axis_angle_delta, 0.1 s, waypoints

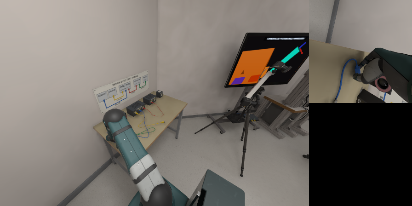R 672 -181 15, 29 -65 -70, 80 56 -19, 10, tips 15 28 124, 16 62 124, 7 45 64. Base. Head -53 34. Camera -8 102 826, 50 -67 -56, -80 -60 0

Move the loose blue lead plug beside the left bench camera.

position: 0.0 0.1 -0.1; rotation: -0.42 0.61 0.68 0.4; gripper: 1.6; thumb: 0.0 -0.3 0.0; index: -0.1 1.1 0.1; middle: -0.1 -0.1 0.6
base: 0.0 0.0 0.0
head: 0.3 0.0
